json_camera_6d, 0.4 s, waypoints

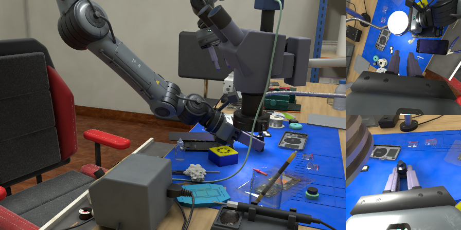R 236 79 1092, 88 45 11, -3 29 -96, 22. L 150 -151 1185, 28 94 -17, -93 31 18, 22. Base. Camera 1160, 2 -96 -29
{"right": {"position": [0.236, 0.079, 1.092], "rotation": [0.468, -0.842, -0.267, -0.025, 0.290, -0.957], "gripper": 0.022}, "left": {"position": [0.150, -0.151, 1.185], "rotation": [-0.226, -0.106, -0.968, -0.933, 0.310, 0.184], "gripper": 0.022}, "base": [0.000, 0.000, 0.000]}

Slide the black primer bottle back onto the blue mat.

{"right": {"position": [0.236, 0.078, 1.092], "rotation": [0.468, -0.843, -0.267, -0.025, 0.289, -0.957], "gripper": 0.042}, "left": {"position": [0.151, -0.151, 1.185], "rotation": [-0.226, -0.107, -0.968, -0.933, 0.310, 0.184], "gripper": 0.022}, "base": [0.000, 0.000, 0.000]}
